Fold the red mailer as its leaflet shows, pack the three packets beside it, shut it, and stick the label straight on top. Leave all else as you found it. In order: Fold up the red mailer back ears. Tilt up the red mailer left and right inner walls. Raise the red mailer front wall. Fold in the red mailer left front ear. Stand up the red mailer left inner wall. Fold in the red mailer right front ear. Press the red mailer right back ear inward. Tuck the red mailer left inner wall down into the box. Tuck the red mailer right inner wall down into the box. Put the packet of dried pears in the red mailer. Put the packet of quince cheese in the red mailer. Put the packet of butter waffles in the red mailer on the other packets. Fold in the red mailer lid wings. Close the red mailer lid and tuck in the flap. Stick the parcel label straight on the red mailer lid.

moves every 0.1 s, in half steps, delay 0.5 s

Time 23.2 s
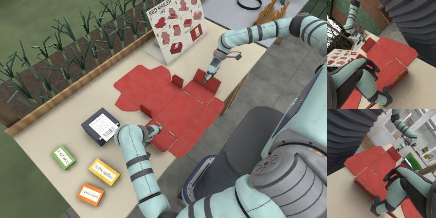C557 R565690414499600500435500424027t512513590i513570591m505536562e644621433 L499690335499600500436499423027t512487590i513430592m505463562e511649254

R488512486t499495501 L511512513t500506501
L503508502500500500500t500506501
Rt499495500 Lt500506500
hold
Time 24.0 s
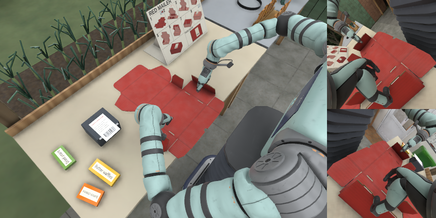C557 R556691404510599512436516424030t512510591i513570591m505536562e632621432 L507691345489599489437484424030t512490591i513430592m505463562e509650264

R521474525481500513500 L478474472519502484500
R512456518482500514500 L496460475519502487500e506500460
R496446499487500511500t500501500 L523454482517502497500t501499500
R466466476t500502500 L559476486516506509500t501497500
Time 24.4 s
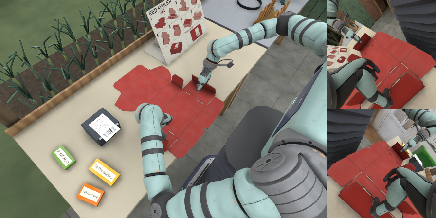C557 R556691404509599512437516424032t513509591i513570591m505536562e632621432 L507691345489599488437484424033t512492591i513430592m505463562e509649264

R440490457 L589504490516510519500
R427502450 L601516494518510523500e567548472
R427506450 L602518495518510523500e579550476
R433512449 L601520493518510523500
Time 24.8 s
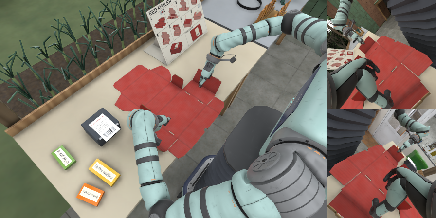C557 R558685408501600502436502423033t513507591i513570591m505536562e640619434 L506685342496600500435498424035t512494591i513430592m505463562e510649255

R439522451 L599522492518508523500
R451536455 L585532485518506523500
R465548460 L568546477516504522500
R471554465 L553556471515502520500
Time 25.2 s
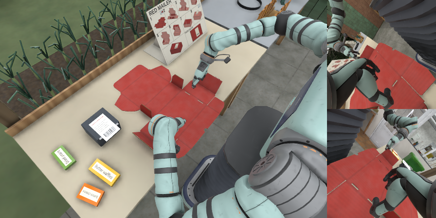C557 R544683399501600500436500423031t512509591i513570591m505536562e624622431 L524686340482597513431497428032t513491591i513430592m505463562e524658248

R473552469 L540554472514502518500
R485530480 L523532482e542494469
R497508493 L507510493503500502500e519498491
hold
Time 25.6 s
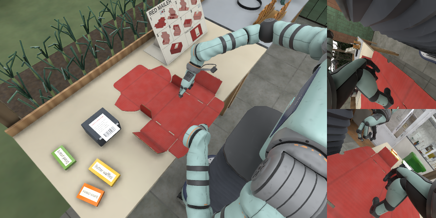C557 R532690389501600500436500423031t512509591i513570591m505536562e612629424 L544693338467590528428494431032t513491591i513430592m505463562e545664239

L500498500
hold
hold
hold
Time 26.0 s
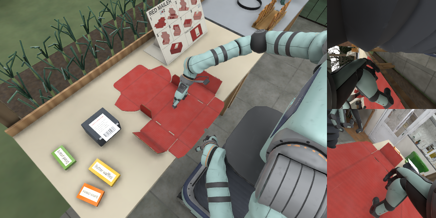C557 R527699383501600500436500423031t512509591i513570591m505536562e607634419 L550702334458584535428493431032t513491591i513430592m505463562e555663232

R503496500
hold
R503496500
hold
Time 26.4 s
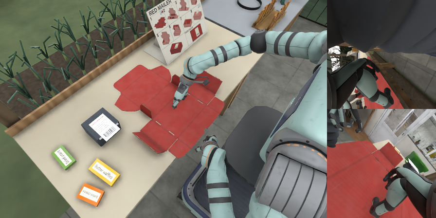C557 R527699383500600500436500423031t512509591i513570591m505536562e607634419 L550702334458584535428493431032t513491591i513430592m505463562e555663232

hold
Li500499501
Lt501503506i500495508m500499510
Lt502510511i502488512m499492527
Lt500516511i503485510m498468539
Lt500516506i504489505m499450531
Lt499509502i503496502m500462516
Lt499503500i502497500m500477502
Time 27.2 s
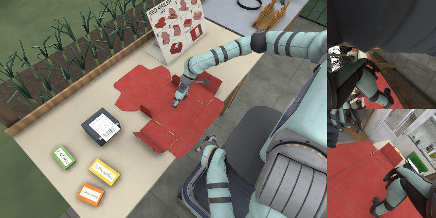C557 R527698383500600500436500423031t512509591i513570591m505536562e608633419 L550702334458584535428493431032t513491591i513429592m505463563e555663232

Lt499501500m500489500
hold
hold
Ri500500501
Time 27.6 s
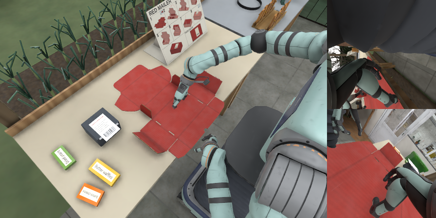C557 R527698383500600500436500423031t512509591i513570591m505536562e608633419 L550702334458584535428493431076t514508604i516413604m504427605e555663232

Rt501498505i500504507m499500507
Rt502492510i502511512m499508524
Rt501485512i503516511m498530539
Rt499485507i504513506m499551534
